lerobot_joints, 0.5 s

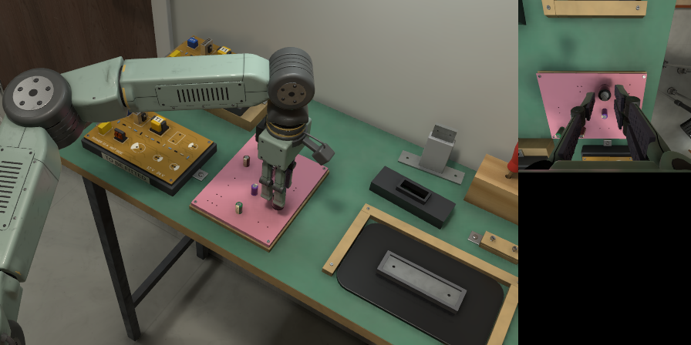R joints -45 105 84 89 75 96 32, 772 -8 934, 0 0 -100, -98 -22 0, 32. Torso joints 618. Camera 250 -435 1728, 49 45 -75, 71 -71 4
{"j1.pos": -45.1, "j2.pos": 105.1, "j3.pos": 84.3, "j4.pos": 88.6, "j5.pos": 75.0, "j6.pos": 95.8, "j7.pos": 32.4, "grip.pos": 27, "t1.pos": 618.5}

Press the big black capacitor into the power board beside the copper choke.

{"j1.pos": -45.4, "j2.pos": 103.2, "j3.pos": 86.2, "j4.pos": 90.2, "j5.pos": 76.9, "j6.pos": 93.6, "j7.pos": 31.9, "grip.pos": 27, "t1.pos": 618.5}
